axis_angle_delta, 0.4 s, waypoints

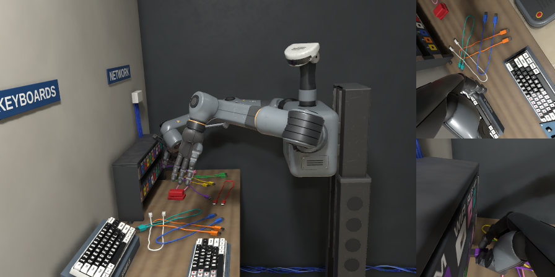R 675 -253 113, 47 -14 -87, -27 -96 1, 0, tips 19 38 124, 25 62 125, 6 44 75, -13 40 67. L 469 363 291, 14 79 -60, -36 61 71, 96, tips 17 13 122, 29 -106 123, 6 -107 125, -18 -107 121. Base. Camera 291 1436 674, 10 -96 -25, -99 -9 -5

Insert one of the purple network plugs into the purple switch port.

right position: 0.9 -0.1 -0.3; rotation: -0.26 -0.48 0.84 0.2; thumb: 0.6 2.3 -0.9; index: -0.2 -2.2 -0.9; middle: 0.0 0.0 0.0; ring: 0.0 0.0 0.0
left position: 0.2 0.0 -0.1; rotation: 0.13 0.99 -0.02 0.1
base: 0.0 0.0 0.0
